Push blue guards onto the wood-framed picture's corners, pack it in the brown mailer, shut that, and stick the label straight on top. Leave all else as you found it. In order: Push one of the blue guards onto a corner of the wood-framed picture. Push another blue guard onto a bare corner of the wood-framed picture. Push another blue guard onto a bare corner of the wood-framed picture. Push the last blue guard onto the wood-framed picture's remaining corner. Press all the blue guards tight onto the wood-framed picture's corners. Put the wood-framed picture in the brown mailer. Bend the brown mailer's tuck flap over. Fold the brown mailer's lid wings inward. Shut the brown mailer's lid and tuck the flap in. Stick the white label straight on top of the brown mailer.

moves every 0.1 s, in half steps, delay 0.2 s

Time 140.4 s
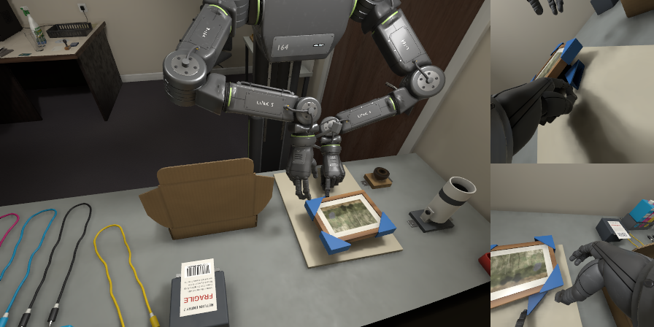C543 R539627361540592500452521415061t512503605i520576605m505576605r492534556l482533550e460563386 L563660388505599485503515599000t528434579i524407602m505466554r491469549l481469546e629586427

L504462514506514498500e523468488
L513446505508528499500
L508440494509542500500
L498444481507556501500
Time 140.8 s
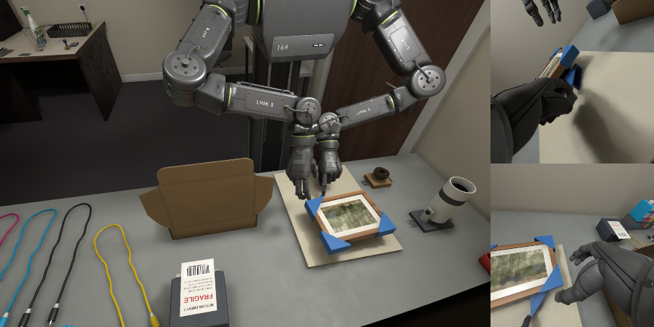C543 R539627361540592500452521415061t512503605i520576605m505576605r492534556l482533550e460563386 L563655390505599487510512599000t528434579i524407602m505466554r491469549l481469546e632582426

L488448468505566502500e534416472
L481452462503574503500e522410464
L475454458502578506500e507404456
L475454457502578506500
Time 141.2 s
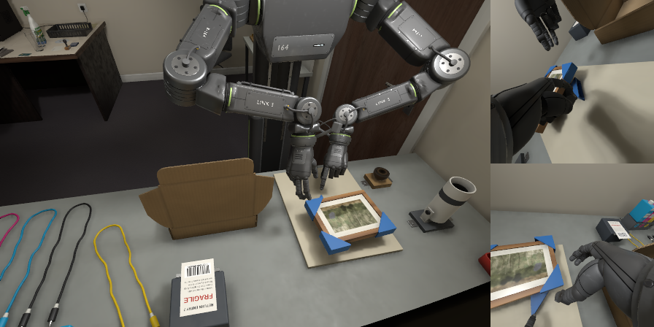C543 R539627361540592500452521415061t512503605i520576605m505576605r492534556l482533550e460563386 L561646385500599490545509589000t528434579i524407602m505466554r491469549l481469546e638569421

L475456458502576506500
L480460463502564506500
L485470471502548504500
L490478482501530502500
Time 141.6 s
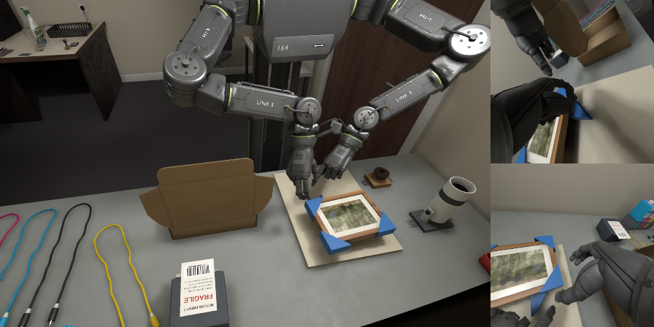C543 R539627361540592500452521415061t512503605i520576605m505576605r492534556l482533550e460563386 L557639378493599493579510561000t528434579i524407602m505466554r491469549l481469546e636552413

hold
hold
hold
hold
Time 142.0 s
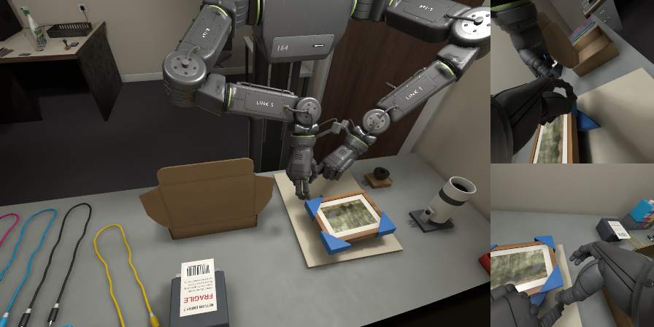C543 R539627361540592500452521415061t512503605i520576605m505576605r492534556l482533550e460563386 L556636376491599494586511550000t528434579i524407602m505466554r491469549l481469546e632546410

Lt500502502
Lt499514514i499501501m500502510
Lt495536525i497502502m500492534r500500501l500499501
Lt491558524i496503502m500465548r500499504l501499502
Lt488561512i497503502m501445540
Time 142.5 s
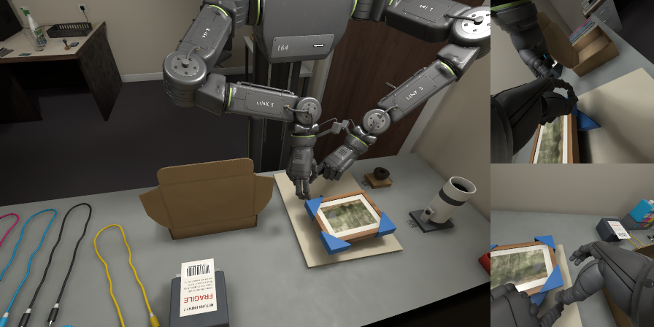C543 R539627361540592500452521415061t512503605i520576605m505576605r492534556l482533550e460563386 L556636376491599494586511550000t527446592i523408602m504468565r491469549l481469546e632546410

Lt488545501m501451519l501499503
Lt492525497
Rt502500500 L499498503500502500500m501484498r500499501
Lt499504499m501489498
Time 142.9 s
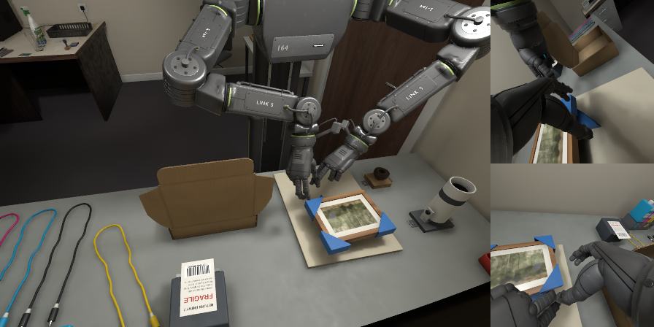C543 R539627361540592500452521415061t511503605i520576605m505576605r492534556l482533550e460563386 L556636376491599494586510550081t514506604i520411604m505416606r491468553l482468549e632546410

R501500502t503499500 Lm501490498r500499501
hold
Rt504499500 L497500503495504498500t500496501i500501500m501500499r500499501
L497504503489510494500t500491502i500503501m501505500r500499500l500500499
Rt505499500 L496514506478520490500t500499500i500502500r500500501l500500501
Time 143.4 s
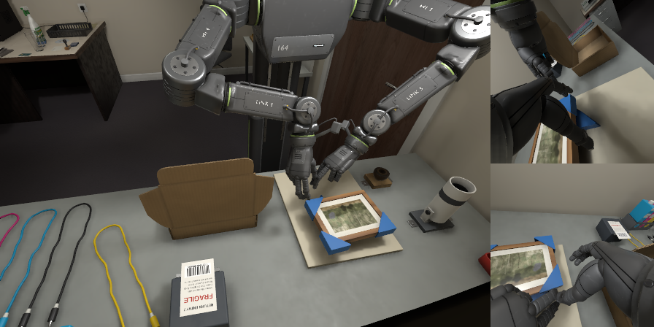C543 R539627361540592500453521415061t511503604i520576605m505576605r492534556l482533550e460563386 L556636376491599494586510550081t513510603i520411604m505408605r492467554l482467550e632546409

L496522511467530484500t500496500i500506501m501508500r500500501
Rt508500500 L497532512458538479500t500493500i500511500m501511500l500500501
L496534515455542476500t500487500i500513500m502511499
Rt501501500 L498536512455542476500t500488500i500511500m500512500
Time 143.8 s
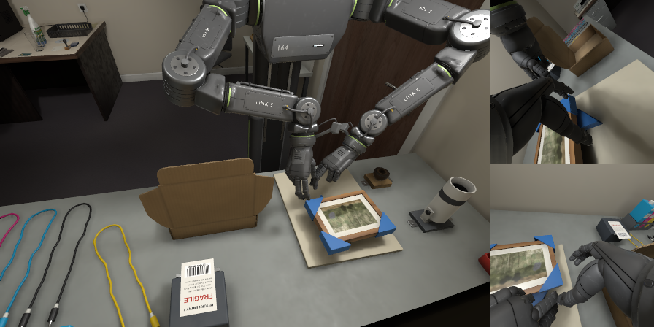C543 R539627361540592500453521414063t511501604i520576605m505576605r492534556l482533550e460563386 L556639376496598482592510538076t513505604i520416605m504417606r492466555l482467550e632550410

Rt497500500 L500536509458538479500t500489500i500511500m500512500
L500538504466530482500t500497500i500502500m500502500
L501540497477520488500t500492500i500505500m500503500r500500498l501500498
L500542491488512492500t500496500i500503500m500504500r500500499l501500500
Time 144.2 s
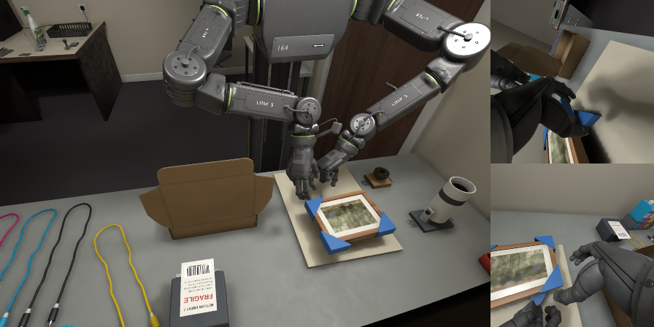C543 R539627361540592500452521415062t514502604i520576605m505576605r492534556l482533550e460563386 L556645377502590457599504512047t513490605i520431605m505431605r492466556l482467550e632557411

L501542487i500505500m500505500r500500501
L501538487i500501500m500501500r500500501
L500530491t500494499i500503499m500502499r500500499l500500499
L500518496t500499500i500502500m500502500r500499500l499500500
